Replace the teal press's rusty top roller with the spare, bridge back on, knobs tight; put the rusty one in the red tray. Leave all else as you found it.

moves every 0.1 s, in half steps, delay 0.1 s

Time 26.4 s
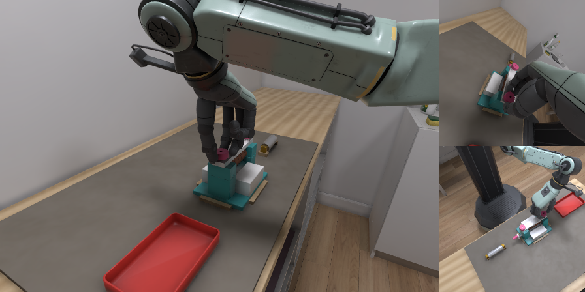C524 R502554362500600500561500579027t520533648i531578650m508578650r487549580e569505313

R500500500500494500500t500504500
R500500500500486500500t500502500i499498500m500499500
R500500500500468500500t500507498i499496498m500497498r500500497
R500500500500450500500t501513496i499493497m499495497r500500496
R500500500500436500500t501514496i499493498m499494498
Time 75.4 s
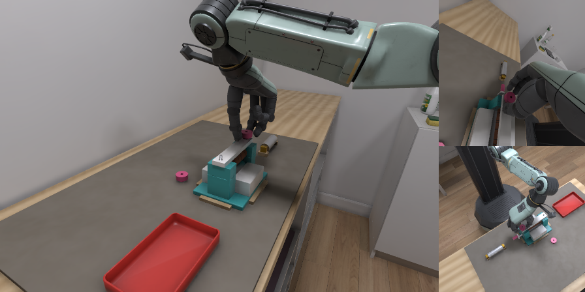C524 R517555391500600500576500565035t520529649i531583650m508583650r487549579e573503329

hold
R500498500
hold
Rt499501500m500499500
Rt499505500i500496500m500496500
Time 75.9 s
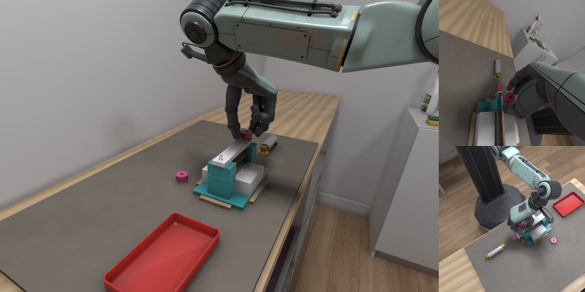C524 R517554391500600500584500555035t520529649i531583650m508583650r487549579e570497331

Rt500506500m500495500
Rt500505500i500495500m500495500
Rt500500499i500495500m500496500
R500500500500494500500t500503499i499500500m500499499
R500500500500488500500t501509498i499498499m500498498r500500498
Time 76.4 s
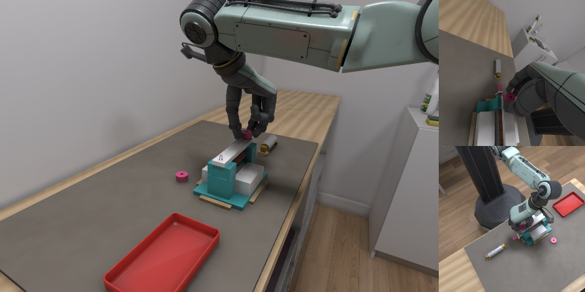C524 R517554391500600500583500555025t519533649i531577650m508577650r487549579e570497331

R500500500500474500500t501515496i499496498m500496497r500500496
R500500500500456500500m500495498
R503500501501442502500t501514497i499494499m500494499r500500497
R503500501501434502500r500500497
R501500502500428500500t500513497r500500497
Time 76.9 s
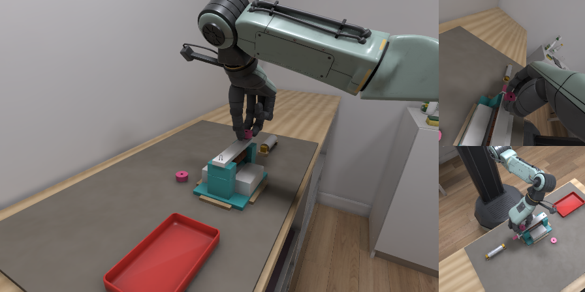C524 R517554391500600500550500587021t520536648i530577650m508576649r487549574e581513325

R501500502500424500500r500501497
R501500502501422502500r500501497
R501502502501422502500
R501500502501422502500t500514496r500501497
R501500502500424500500
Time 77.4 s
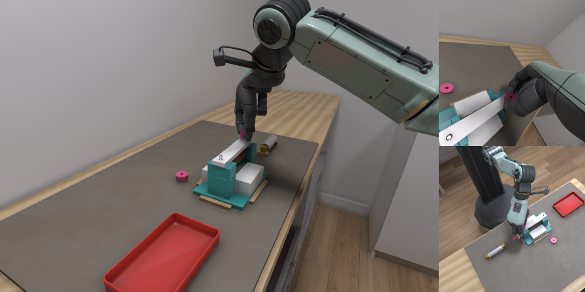C524 R517554391501600500485500599021t520536649i530576650m508576649r487550570e594524321

R499502503498428501500
R499500503499430503500r499501499
R500500500499430503500
R498502501498428501500
R498500501498428501500
